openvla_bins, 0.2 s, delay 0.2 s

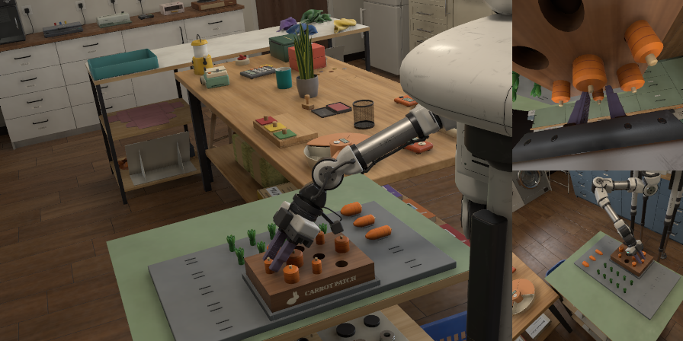R 35 195 1280, -52 85 14, 34 35 -87, 30. Base. Camera 784, -12 -91 -39

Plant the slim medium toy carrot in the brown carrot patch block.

132 115 126 135 116 127 69 128 128 128
